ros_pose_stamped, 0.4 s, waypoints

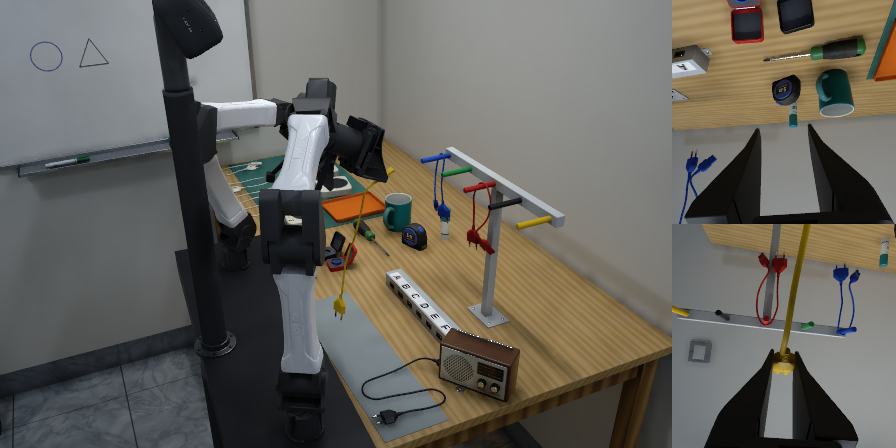R 318 -27 1192, 88 11 -47, -13 99 -2, 18. L 335 377 1001, 65 -11 -75, 9 99 -7, 42. Camera -144 -1137 1729, 28 84 -47, 94 -33 -3
right_pose: {position: {x: 0.3179, y: -0.0274, z: 1.1916}, orientation: {x: -0.061, y: 0.855, z: 0.026, w: 0.515}}
right_gripper: {position: 0.0179}
left_pose: {position: {x: 0.3351, y: 0.3765, z: 1.0012}, orientation: {x: 0.032, y: 0.935, z: -0.049, w: 0.350}}
left_gripper: {position: 0.0419}

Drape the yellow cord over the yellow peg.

right_pose: {position: {x: 0.3427, y: -0.1350, z: 1.2239}, orientation: {x: -0.022, y: 0.825, z: 0.001, w: 0.565}}
right_gripper: {position: 0.0079}
left_pose: {position: {x: 0.3349, y: 0.3765, z: 1.0010}, orientation: {x: 0.031, y: 0.935, z: -0.049, w: 0.350}}
